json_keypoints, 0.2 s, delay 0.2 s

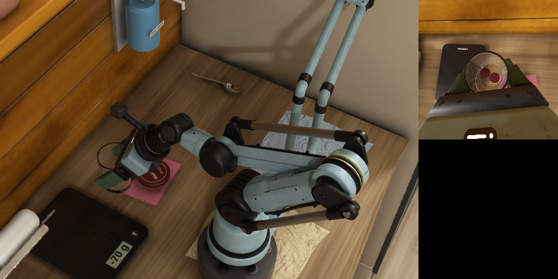R 290 5 116, 62 14 -77, 22 -98 1, 72. Camera -280 694 1206, 30 -59 -75, -87 -50 4
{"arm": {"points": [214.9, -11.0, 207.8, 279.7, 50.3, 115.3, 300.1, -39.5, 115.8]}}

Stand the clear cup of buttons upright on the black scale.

{"arm": {"points": [242.5, 72.5, 190.6, 289.5, 145.4, 98.1, 329.6, 73.6, 98.4]}}
